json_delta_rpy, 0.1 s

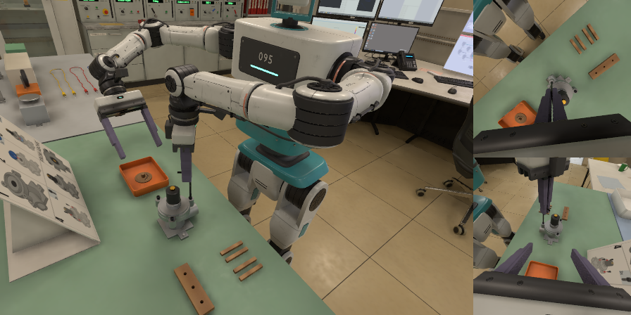R 445 -172 176, 0 71 -70, 100 0 0, 100. L 401 -2 161, 0 0 -100, 61 79 0, 4. Base. Camera 702 468 612, -59 -57 -57, -73 67 8

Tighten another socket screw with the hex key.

{"left": {"position": {"x": 0.6, "y": 0.1, "z": 3.1}, "rotation": {"roll": 0.1, "pitch": -0.1, "yaw": 1.3}, "grip": 0.00}}
